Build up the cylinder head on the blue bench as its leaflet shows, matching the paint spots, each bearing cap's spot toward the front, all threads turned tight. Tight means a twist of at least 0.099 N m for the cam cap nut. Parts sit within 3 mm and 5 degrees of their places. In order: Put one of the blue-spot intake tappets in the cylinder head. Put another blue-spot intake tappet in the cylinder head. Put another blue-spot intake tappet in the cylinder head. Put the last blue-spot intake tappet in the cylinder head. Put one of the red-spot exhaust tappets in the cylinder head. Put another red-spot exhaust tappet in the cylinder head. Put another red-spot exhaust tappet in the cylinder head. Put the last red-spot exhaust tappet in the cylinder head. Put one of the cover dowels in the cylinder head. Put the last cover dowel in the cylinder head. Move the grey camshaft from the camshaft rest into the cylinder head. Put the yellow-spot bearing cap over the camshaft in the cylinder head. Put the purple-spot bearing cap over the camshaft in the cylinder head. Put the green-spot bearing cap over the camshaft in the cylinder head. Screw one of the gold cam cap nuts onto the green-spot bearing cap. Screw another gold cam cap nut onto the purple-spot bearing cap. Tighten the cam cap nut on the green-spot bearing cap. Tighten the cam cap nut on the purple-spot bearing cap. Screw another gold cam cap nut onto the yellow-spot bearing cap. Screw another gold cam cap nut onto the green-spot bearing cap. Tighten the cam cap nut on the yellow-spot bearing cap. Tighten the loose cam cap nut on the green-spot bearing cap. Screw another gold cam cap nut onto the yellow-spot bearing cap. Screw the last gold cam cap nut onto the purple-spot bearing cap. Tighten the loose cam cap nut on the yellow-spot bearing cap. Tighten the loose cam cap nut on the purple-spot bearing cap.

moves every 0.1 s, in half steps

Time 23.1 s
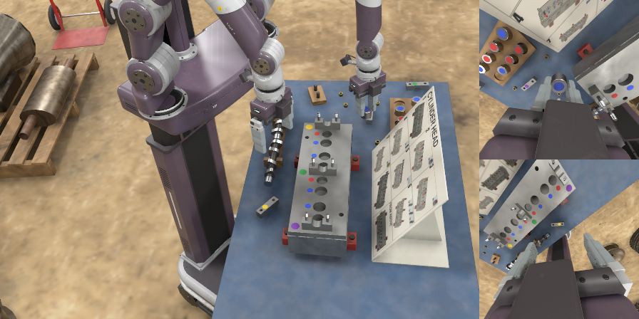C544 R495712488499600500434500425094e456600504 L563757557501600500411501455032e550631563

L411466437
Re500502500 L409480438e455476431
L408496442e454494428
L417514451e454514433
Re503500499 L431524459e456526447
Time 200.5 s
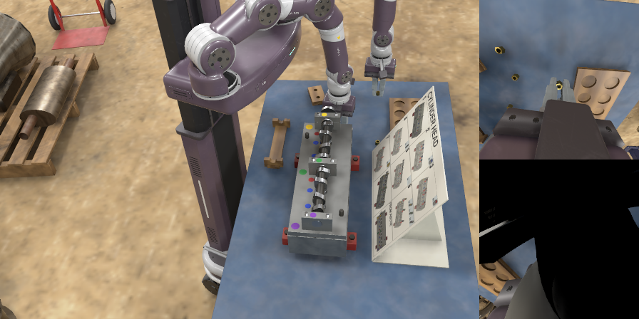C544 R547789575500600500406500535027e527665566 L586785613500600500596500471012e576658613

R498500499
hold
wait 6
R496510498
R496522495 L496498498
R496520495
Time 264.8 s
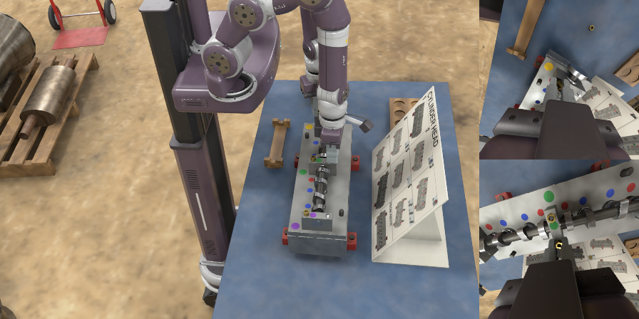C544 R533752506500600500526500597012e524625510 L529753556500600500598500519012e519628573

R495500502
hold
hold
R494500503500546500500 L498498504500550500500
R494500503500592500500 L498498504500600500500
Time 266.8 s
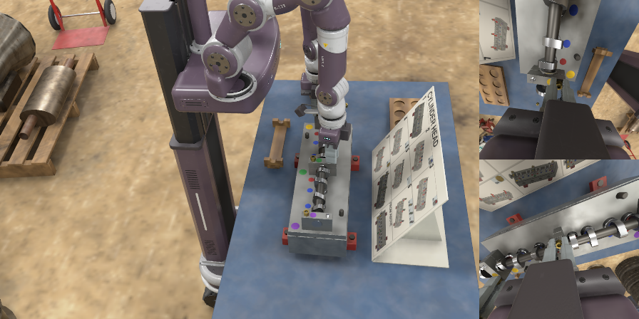C544 R532752506500600500454500411012e524625510 L529753556500600500404500529012e519628573

R497500501501608498500 L498498504501616498500
R497500501501608498500 L498498504501616498500
R497500501500606500500 L498498504500616500500
R497500501500606500500 L498498504500618500500
R497500501500604500500 L498498504501614498500
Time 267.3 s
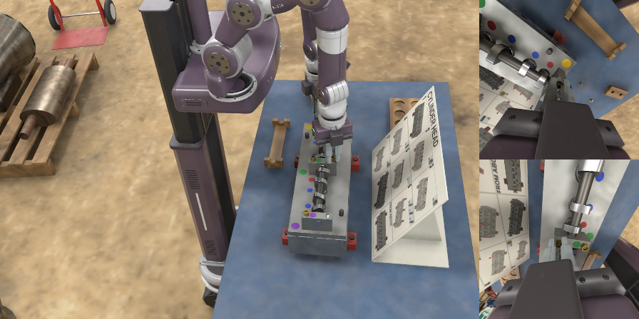C544 R533752506500600500400500494012e524626510 L529753556500600500484500599012e519628573

R497500501500586500500 L498498504501592498500
R496500500500564500500 L498498504500566500500
R496500500500542500500 L498498504500544500500
R496500500500524500510 L498498504500526500510
R496500500500510500500 L498498504500512500500
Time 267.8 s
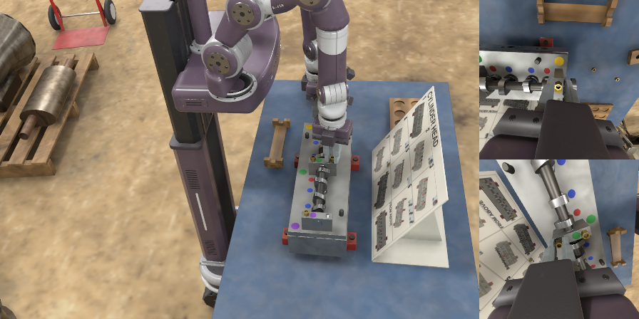C544 R533752506500600500408500540022e524626510 L529753556500600500533500594022e519628573

hold
hold
R498498504500490500500 L499498502500490500500
R498498504498450499500 L499498502500450500500
R498498504498406499500 L499500502500406500500
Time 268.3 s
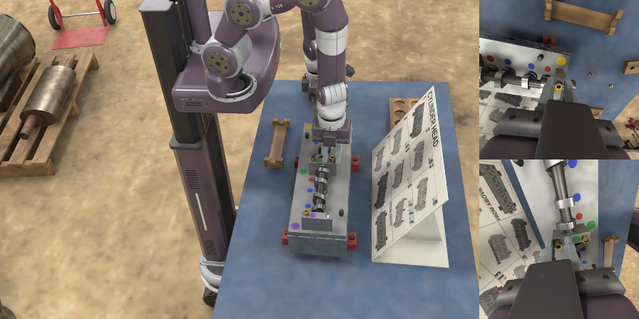C544 R532753506501600500401500515022e523626510 L529753556500600500507500600022e519628573

R499496502500386500500 L496500503500386500500
R499498502499382502500 L496498503500384500500
R499498502498384499500 L499498502500384500500
R498500504498384499500 L499498502500382500500
R496498503500384500500 L498498504500382500500
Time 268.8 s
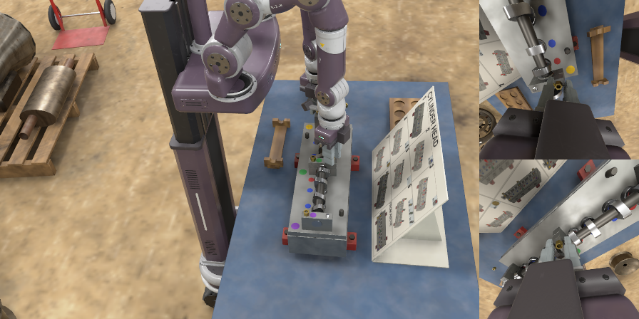C544 R532752506500600500444500417022e523626510 L529753556500600500413500550022e519628573

R496498503499384502500 L498498504500384500500
R498498504498386499500 L499498502500384500500
R498500504498386499500e499502502 L499498502500384500500e501500498
R497500501499384502500 L499498502500384500500
R499496502500384500500 L496500503500382500500
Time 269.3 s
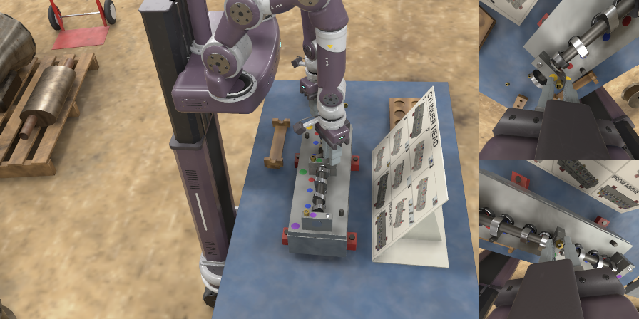C544 R532753506500600500551500414022e523626510 L529753556500600500417500444022e519628573

R499496502500386500500 L496498503500382500500
R499498502500386500500 L499498502500384500500
R498498504498384499500 L499498502498384499500
R499498502498384499500 L498498504498384499500
R499496502498386499500 L496498503500384500500
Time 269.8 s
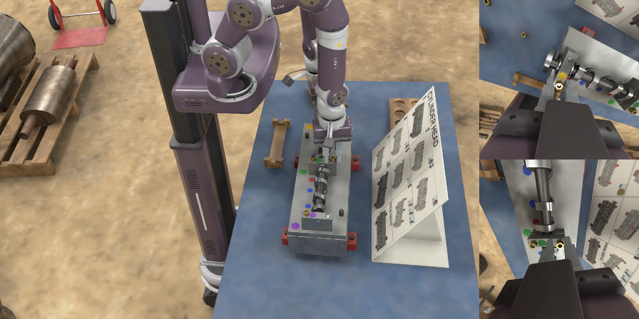C544 R532752506500600500600500508022e524626510 L529752556500600500515500401022e519628573

R499496502498386499500 L499500502500384500500
R499498502500384500500 L499500502500382500500
R499498502499384502500 L499498502498382499500
R498498504498386499500 L499498502498384499500
R498498504498388499500 L498498504500388500500
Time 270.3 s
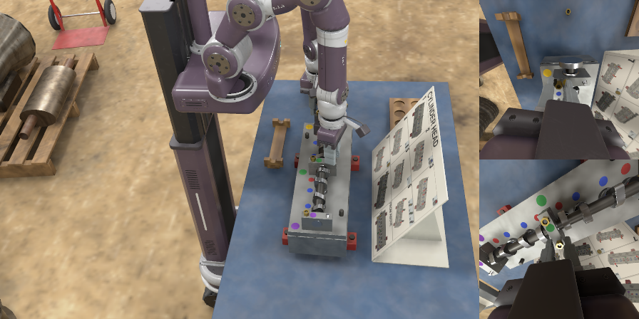C544 R532752506500600500537500593022e524626510 L529753556500600500595500470022e519628573

R496496503500400500500 L496498503500400500500
R496498503500420500484 L497498501498420499484
R499500502500456500500 L499498502498454499500
hold
hold
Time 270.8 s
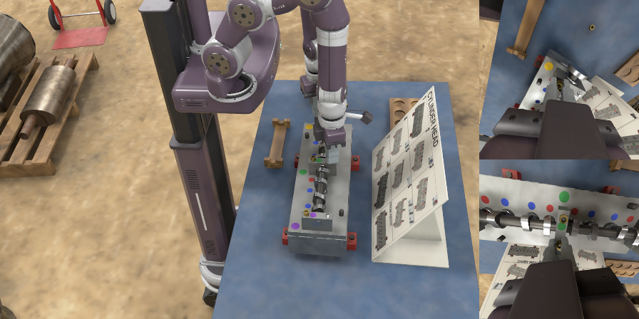C544 R532752506500600500488500599012e524625510 L529753555500600499598500519012e519628573

hold
hold
R499498502501548498500 L498498504500550500500
R499498502501594498500 L498498504502600501500
R499498502500608500500 L498498504501616498500
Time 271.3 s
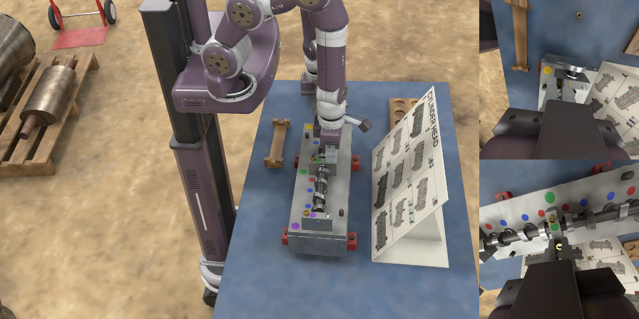C544 R532752506500600501534499594012e524625510 L529753555500600500596500471012e519628573

R499498502500610500500 L498498504500618500500
R499498502500610500500 L498498504502618501500
R500498500500610500500 L498498504501618498500
R498498499500610500500 L498498504500616500500
R498498499500610500500 L498498504502616501500
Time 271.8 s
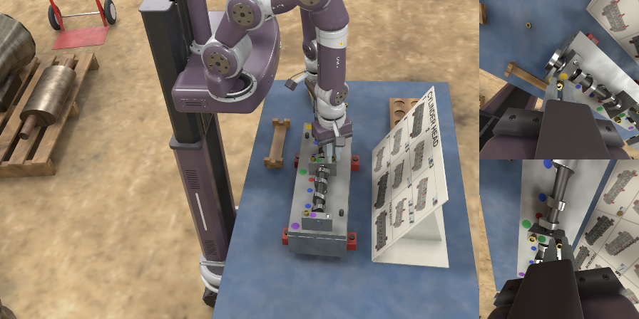C544 R533752506501600500599499517012e524626510 L529753556500600499515499401012e519628573

R498498499500610500500 L498498504501616498500
R496498498500610500500 L498498504501616498500
R496498500499610502500 L498498504502618501500
R496498500501610503500 L498498504502618501500
R496498500502610501500 L498498504501616498500
